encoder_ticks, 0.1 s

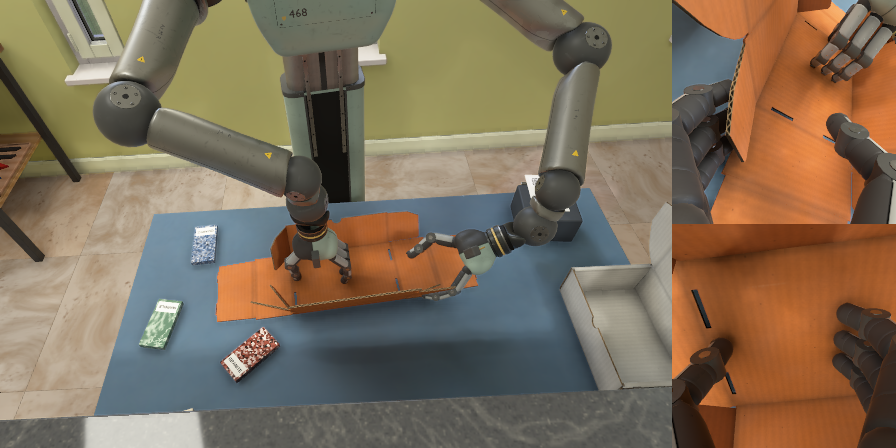R joints 78 24 -109 97 -67 -14 75, 456 -89 19, 0 2 -100, 6 100 2, 83, tips 0 -52 145, 23 49 147, 0 49 147, -23 49 147. L joints 55 47 -87 76 -36 40 147, 525 120 59, -3 -88 -47, -89 -20 41, 70, tips 0 45 145, 23 -44 146, 0 -43 146, -23 -43 147. Torso joints 804. Base. Camera 1023 -93 858, -64 5 -77, 15 99 -6
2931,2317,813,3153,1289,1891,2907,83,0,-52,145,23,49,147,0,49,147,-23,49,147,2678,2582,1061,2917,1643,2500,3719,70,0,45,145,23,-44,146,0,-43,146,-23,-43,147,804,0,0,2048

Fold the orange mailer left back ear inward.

2919,2312,806,3132,1299,1894,2895,68,0,-46,146,23,48,146,0,49,147,-23,49,147,2664,2617,1072,2993,1658,2464,3742,70,0,45,145,23,-43,146,0,-43,146,-23,-42,147,803,0,0,2048
